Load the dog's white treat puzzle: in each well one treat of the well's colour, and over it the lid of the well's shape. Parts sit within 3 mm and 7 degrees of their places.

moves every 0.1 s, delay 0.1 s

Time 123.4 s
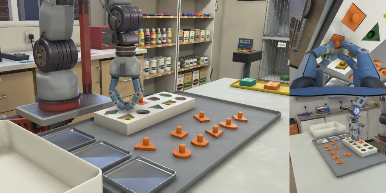C516 R486563461500600500599500488013t518485646i518514647m482508644r482492644e438432503

R500491500i500505500m500509502r500491502
R504485496t500498500m500508502r500492502
R512485489m500505501r500494501
R521489479m500503501r500497501
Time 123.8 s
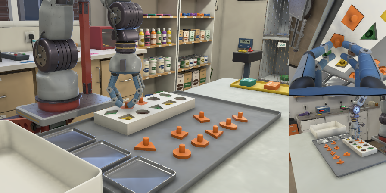C516 R487559460500600500599500488023t518481646i518519647m482517646r482483646e437431504

R529494471r500498501
R534498466
R537500464m500501500
R537500464
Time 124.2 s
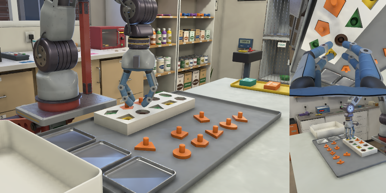C516 R499557448499600501599501488023t518481646i518519647m482519647r482481647e446436495

R537500464
R537500464
R537501464
R536501464
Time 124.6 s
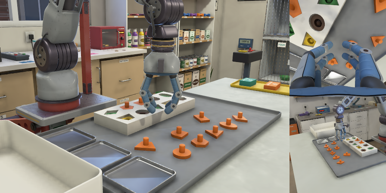C516 R515557433499600501599501488023t518481646i518519647m482519646r482481647e458444484

R536501464
R535503465
R531509470
R523514477
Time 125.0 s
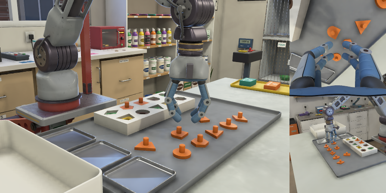C516 R530558419499600501599501488023t518481646i518519647m482519646r482481647e469455474

R513517487499500499500
R505515495
R501508499
hold
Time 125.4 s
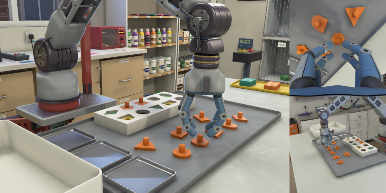C516 R535564414500600500599500488023t518481646i518519647m482519646r482481647e472460471

hold
R500506501
R500511502
R501514501
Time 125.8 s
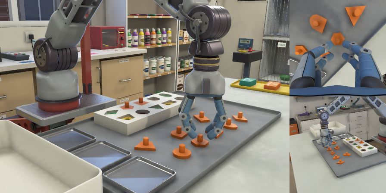C516 R535565414500600500599500488023t518481646i518519647m482519646r482481647e473460470

R500512500
R500508500
hold
hold
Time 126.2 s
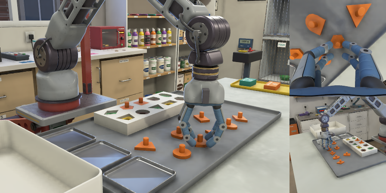C516 R535570414500600500599500488023t518481646i518519647m482519646r482481647e474461470

hold
Rt500503500i500496500m500497500r500504500
Rt500505500i500495500m500495500r500506500
Ri500495500
Rt500505500i500494500m500495500r500506500
Rt500505500i500495500m500495500r500505500
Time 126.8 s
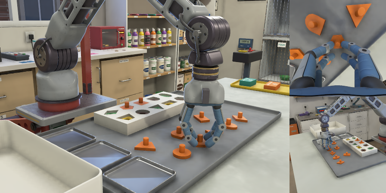C516 R535569414500600500599500488014t518485646i518515647m482515646r482486647e474461470

Rt500505500i500495500m500495500
Rt500502499i500496498m500497499r500504498
R500499500t500505497i500490495m500494497r500507496
R500492500t500508496i500485493m500490495r500511494
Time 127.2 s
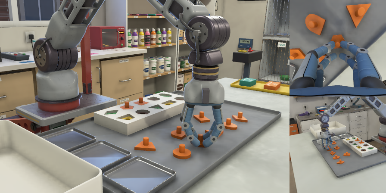C516 R535569414500600500599500488011t518487647i518513647m482510646r482491646e473461470

R500483502t500509496i500486494
R500476510t500510496m500492497r500508497
R499475520m500493497
R498482534500501500500
